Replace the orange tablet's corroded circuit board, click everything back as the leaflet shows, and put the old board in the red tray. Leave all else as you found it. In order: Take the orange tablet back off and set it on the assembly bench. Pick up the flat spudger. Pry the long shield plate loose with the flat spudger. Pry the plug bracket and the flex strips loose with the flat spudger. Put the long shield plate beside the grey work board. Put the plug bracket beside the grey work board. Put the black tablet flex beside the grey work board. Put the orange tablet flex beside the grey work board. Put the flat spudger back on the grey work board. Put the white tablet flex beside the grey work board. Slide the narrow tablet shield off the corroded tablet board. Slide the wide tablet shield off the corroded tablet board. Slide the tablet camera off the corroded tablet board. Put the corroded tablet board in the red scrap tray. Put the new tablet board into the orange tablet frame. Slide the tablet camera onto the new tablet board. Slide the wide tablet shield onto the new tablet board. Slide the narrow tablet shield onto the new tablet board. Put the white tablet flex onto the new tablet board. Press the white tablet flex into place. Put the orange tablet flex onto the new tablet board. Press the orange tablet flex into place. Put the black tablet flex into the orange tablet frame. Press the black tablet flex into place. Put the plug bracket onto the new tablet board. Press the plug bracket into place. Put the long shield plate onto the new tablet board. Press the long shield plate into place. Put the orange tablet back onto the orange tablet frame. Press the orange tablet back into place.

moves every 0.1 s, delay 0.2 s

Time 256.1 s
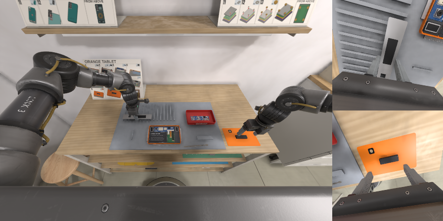C552 R620652317500600500600500500086e651551275 L452661355500600500500500400039e414554324 E500552

L549498477
L550497476
L549498476
L548498477
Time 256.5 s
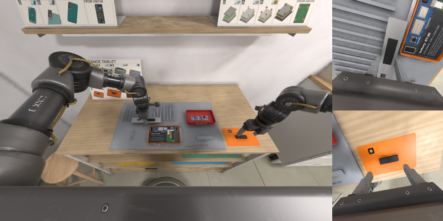C552 R619652317500600500600500500086e650551275 L471660346500600501500501400039e424555326 E500552

L547500478501500500500
L541502481504500500500e537501499
Re501504499 L534504484506500501500e534504498
L523504490506500501500e526504498
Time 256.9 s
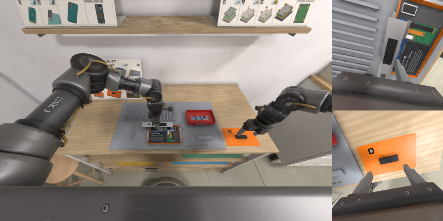C552 R619652317500600500600500500086e650551275 L490660337499600501500501400039e438556326 E500552

L514505493505500500500
hold
L501500499501500500500
hold
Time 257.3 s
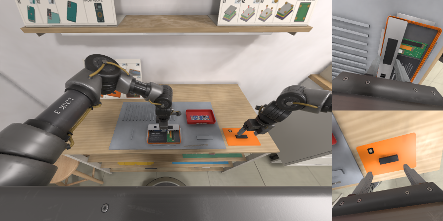C552 R619651317500600500600500500086e650551275 L498660334499600509500509400039e448557326 E500552

L500500500
hold
L500502500
L500505500
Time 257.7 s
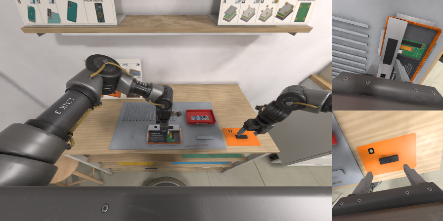C552 R619651317500600500600500500086e651551275 L498660334498600510500510400039e449557325 E500552

L500506500
L500506500
L500504500
hold
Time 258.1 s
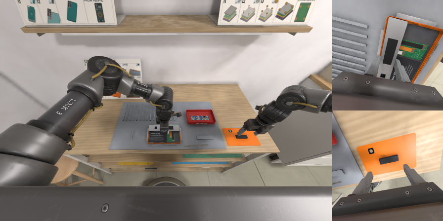C552 R619651317500600500600500500086e651551275 L499662334498600510500510400039e450558325 E500552

hold
L500500500
hold
L501501499501500499500
hold
L500502498500500499500
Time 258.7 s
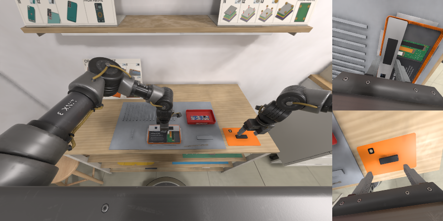C552 R619651317500600500600500500086e651551275 L499663334498600509500509400039e450559325 E500552

L500502499500500499510
L500501499500500500507
hold
L500501500501500500500
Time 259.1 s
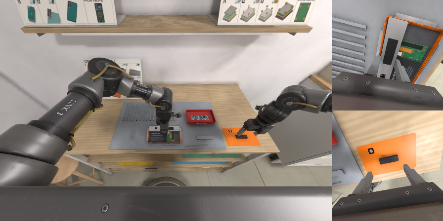C552 R619651317500600500600500500086e651551275 L499663333500600509501509400039e449559325 E500552

L499499500499500500500
L499498500496500500500
L499496500494500499500
L500496501493500499500
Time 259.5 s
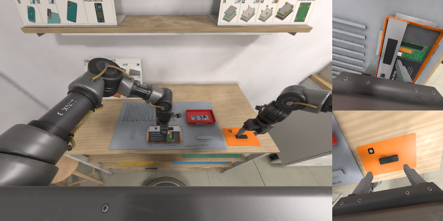C552 R619651317500600500600500500086e651551275 L499664333500600510501510400046e449559325 E500552

L500497501495500500500
L500498500497500500500
hold
hold
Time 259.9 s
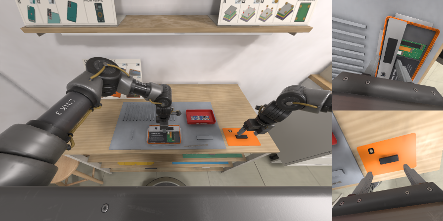C552 R619651317500600500600500500086e651551275 L499662333500600502500502400046e449559325 E500552

L500500500500500500496
hold
hold
hold
L500500499500500500496
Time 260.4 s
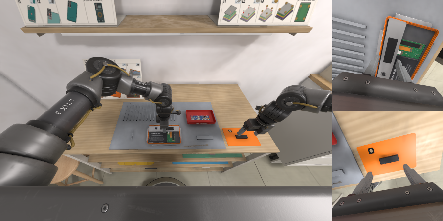C552 R619651317500600500600500500086e651551275 L499662333500600500500500400046e449559326 E500552

hold
L499500500500500500496
hold
L500500500500500500496
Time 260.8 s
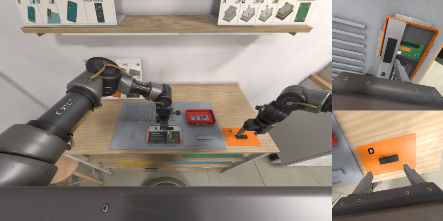C552 R619651317500600500600500500086e651551275 L499662333500600500501500400038e448559326 E500552

L500500500
L500500500500500500496
hold
L500500500500500500496
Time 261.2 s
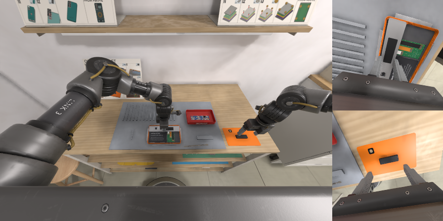C552 R619651317500600500600500500086e651551275 L499662333500600500500500400030e448559325 E500552

hold
L500500499500500500496
hold
L500500500500500500496
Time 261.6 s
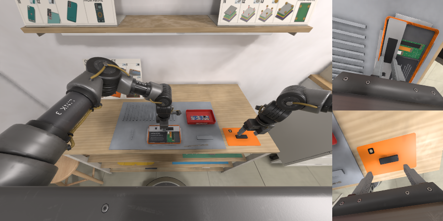C552 R619651317500600500600500500086e651551275 L499662333500600500500500400022e449559326 E500552

hold
L499500500500500500496
hold
L500499500500500500497
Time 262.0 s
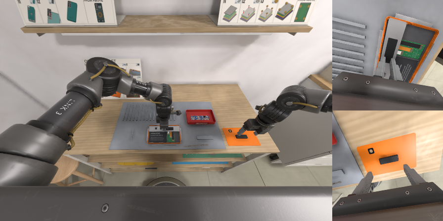C552 R619651317500600500600500500086e651551275 L499662333500600500501500400014e449559325 E500552

L500499500
L500500500500500500497
hold
hold
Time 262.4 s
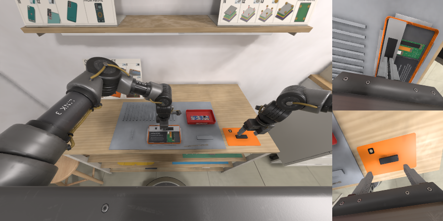C552 R619651317500600500600500500086e651551275 L499662333500600500500500400005e449559326 E500552

hold
L500502500
L500504500
L500507500
L500509500
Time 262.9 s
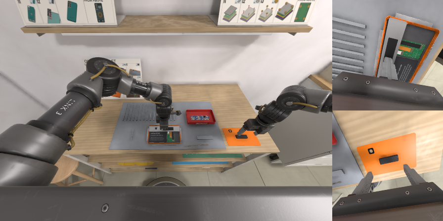C552 R619651317500600500600500500086e651551275 L499662333500600500501500400000e449559325 E500552

L499510500
L499513500
L499513500
hold
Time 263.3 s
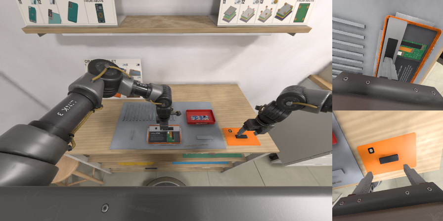C552 R619651318500600500600500500086e651552275 L499664334500600500500500400000e449560326 E500552

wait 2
L500511500
L500507500
L500503500
L500499500
L500498500
